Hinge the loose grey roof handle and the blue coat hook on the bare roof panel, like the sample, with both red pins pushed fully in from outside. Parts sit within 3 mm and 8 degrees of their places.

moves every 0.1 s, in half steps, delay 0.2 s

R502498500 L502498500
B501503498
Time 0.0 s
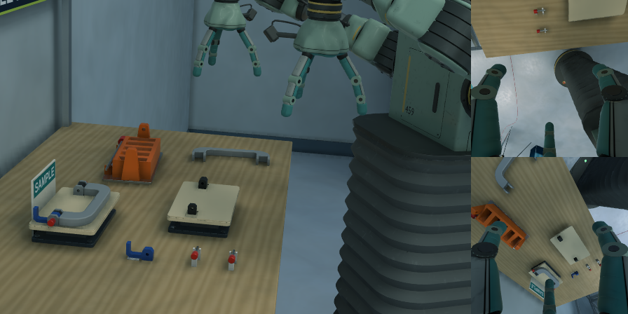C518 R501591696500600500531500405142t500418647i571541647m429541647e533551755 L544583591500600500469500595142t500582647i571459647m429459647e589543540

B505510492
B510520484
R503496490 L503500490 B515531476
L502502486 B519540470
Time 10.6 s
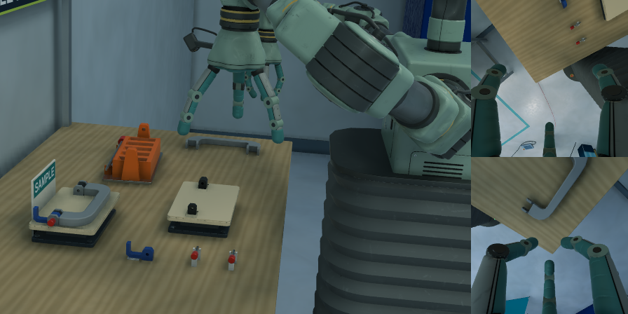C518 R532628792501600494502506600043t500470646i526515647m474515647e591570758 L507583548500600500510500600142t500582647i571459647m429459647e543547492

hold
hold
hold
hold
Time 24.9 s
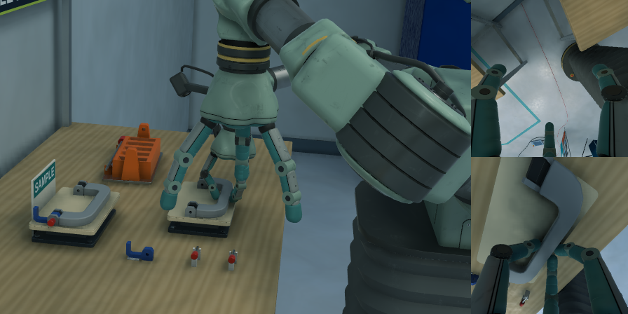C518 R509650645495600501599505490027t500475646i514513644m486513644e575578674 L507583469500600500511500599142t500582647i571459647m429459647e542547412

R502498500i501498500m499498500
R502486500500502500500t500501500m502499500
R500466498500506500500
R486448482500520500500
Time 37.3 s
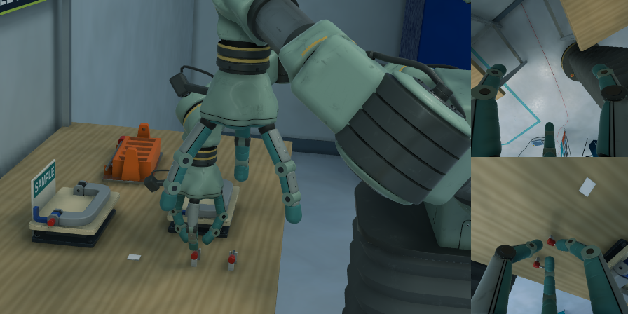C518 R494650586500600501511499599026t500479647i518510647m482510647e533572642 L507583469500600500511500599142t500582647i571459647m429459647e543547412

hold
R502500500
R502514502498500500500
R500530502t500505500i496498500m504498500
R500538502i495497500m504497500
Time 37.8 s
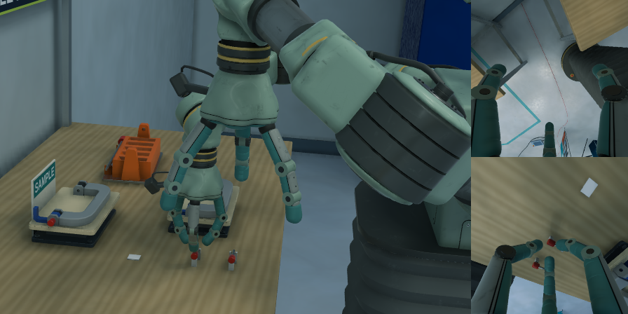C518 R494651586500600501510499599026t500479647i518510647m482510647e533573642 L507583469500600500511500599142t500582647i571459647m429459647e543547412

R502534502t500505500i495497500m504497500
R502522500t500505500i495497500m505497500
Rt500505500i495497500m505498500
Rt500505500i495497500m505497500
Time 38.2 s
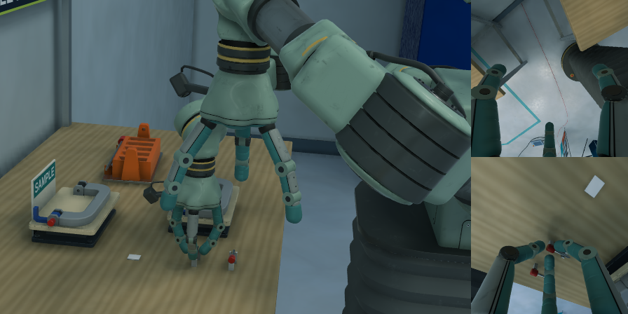C518 R494656587500600500510500600017t500484647i514508647m485508647e532576642 L507583469500600500511500599142t500582647i571459647m429459647e543547412

Rt500505500i499500499m500500499
Rt500505500
Rt500503498i493497496m507497497
Rt500503498i491495497m509496497
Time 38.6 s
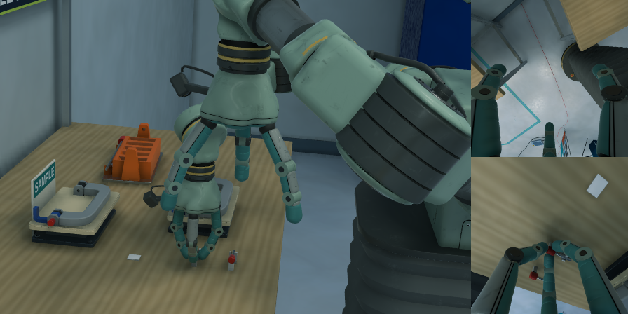C518 R494657586500600500510500600011t500489647i513506648m487507648e532577641 L508583469500600500511500599142t500582647i571459647m429459647e543547412

hold
Ri492497497
hold
hold
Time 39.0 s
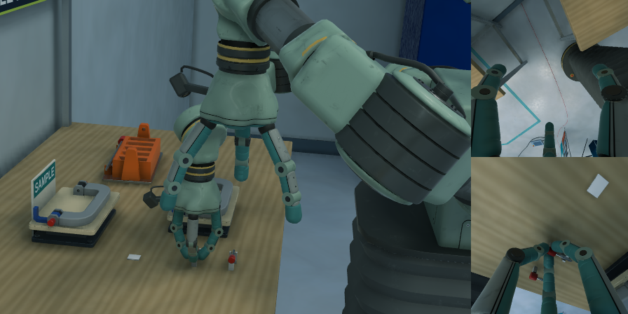C518 R494657586500600500510500600008t500491646i512505648m488506647e532577641 L507583469500600500511500599142t500582647i571459647m429459647e543547412

R502480502
R501464510
R493450537
R487452567502500500500
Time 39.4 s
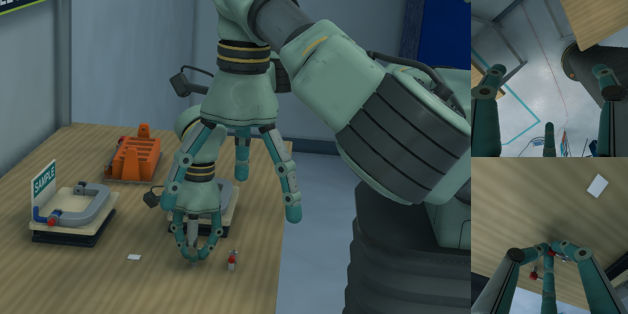C518 R494657586500600500510500600008t500491647i512505648m487506647e532577641 L507583469500600500511500599142t500582647i571459647m429459647e543547412

R481464594504500499500
R478478604
R482492590504500499500
R487500569
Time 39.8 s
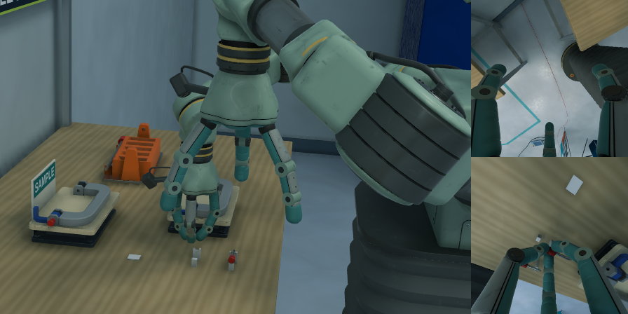C518 R492650595500600501510499600008t500491647i512505648m487506647e536572646 L507583469500600500511500599142t500582647i571459647m429459647e543547412

R493502539
R498500518
hold
hold
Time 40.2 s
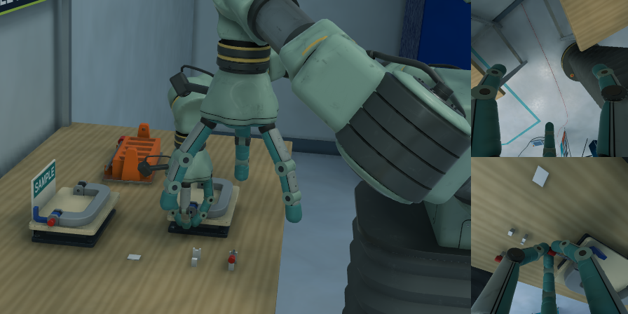C518 R489650607501600503510497599008t500491647i512505648m487506647e540571650 L507583469500600500511500599142t500582647i571459647m429459647e543547412

R502498500502500500500
R502498502504500501500
R501498504508502501500
R501498508
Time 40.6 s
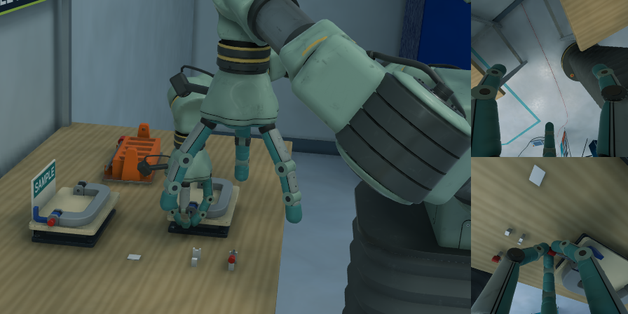C518 R489650608501600503510497599008t500491647i512505648m487506647e540571650 L507583469500600500511500599142t500582647i571459647m429459647e543547412

R503498510
R504498513t500502499m508496496
R504498515
R504498515
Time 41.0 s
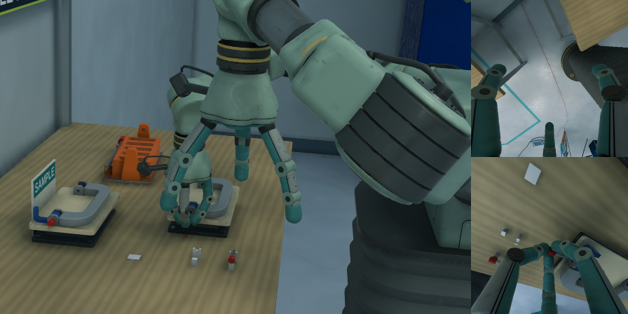C518 R488650609501600506511494599008t500491647i512505648m487505647e540570650 L507583469500600500511500599142t500582647i571459647m429459647e543547412

R504498515
R504498515
R504498515
R504498517
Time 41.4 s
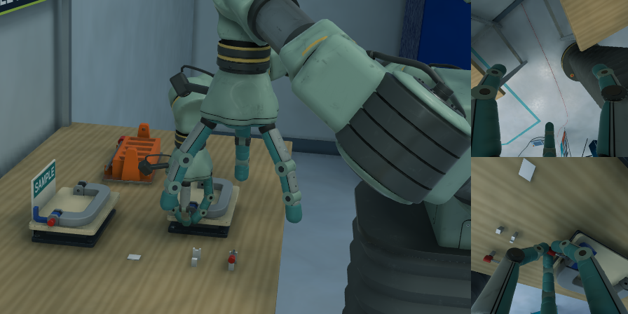C518 R489650612501600506511494599008t500490647i512505648m487504647e541570651 L507583469500600500511500599142t500582647i571459647m429459647e543547412

R504496517
R504496517
R502496514
R503498508
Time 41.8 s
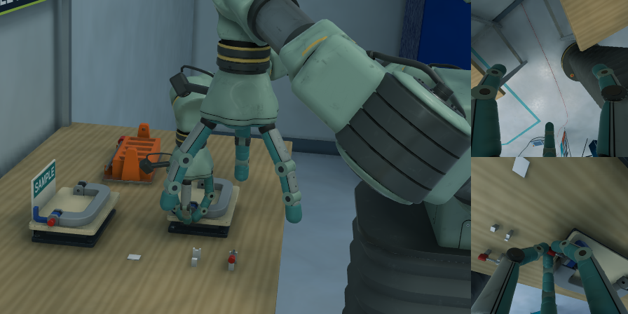C518 R489650614501600506511494599008t500490647i512505648m487504647e542570652 L507583469500600500511500599142t500582647i571459647m429459647e543547412

hold
Ri492496496m508498497
hold
hold
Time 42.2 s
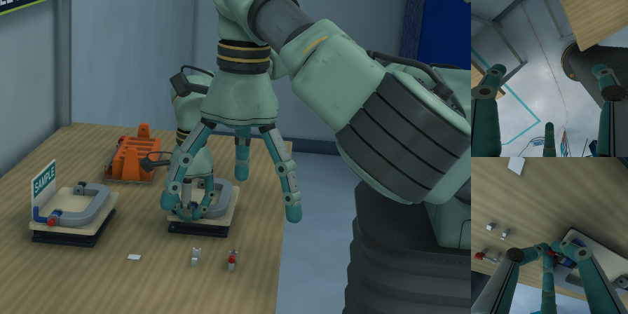C518 R489650616501600506511494599008t500490647i512505648m487504647e543570653 L507583469500600500511500599142t500582647i571459647m429459647e543547412

Rt500501499i496498498m504499498
Rt500501500i500501500m500500499
Rt500499500i501501500m499501500
Rt500497500i502502500m498502500
